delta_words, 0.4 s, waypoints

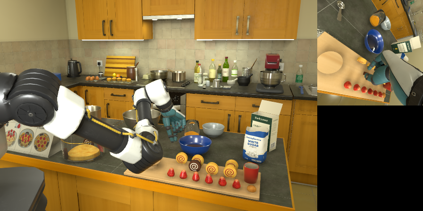R 58 417 1049, 13 94 -31, 49 21 85, 4, tips 15 33 125, 16 60 125, 7 44 75, -10 40 66, -21 39 60. Base. Camera 557, 0 25 97, 100 1 0

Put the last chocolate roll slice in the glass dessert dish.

R right 53 near 16 tipnear 3 ccw 5 tipright 6 close 1t500500500i500500500m500500500r500500499l500501499 B500500500
